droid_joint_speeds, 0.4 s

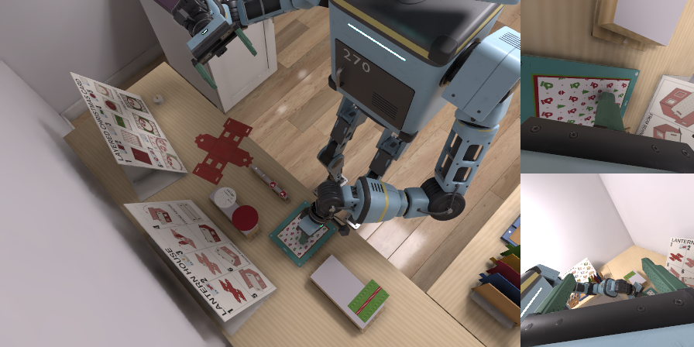R joints 49 48 -8 117 -60 62 -11, 403 -183 1308, 19 98 -7, 92 -21 -33, 110. L joints 33 20 -45 98 10 -80 -44, 488 137 827, 50 0 -87, 87 0 50, 0. Torso joints 514. Camera 705 331 1974, -22 -36 -91, -73 68 -10

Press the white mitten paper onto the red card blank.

[0.00, 0.00, 0.00, 0.00, 0.00, 0.00, 0.00, 0.00, -0.24, 0.12, -0.05, 0.39, -0.12, -0.13, 0.14, 1.00, 0.000]
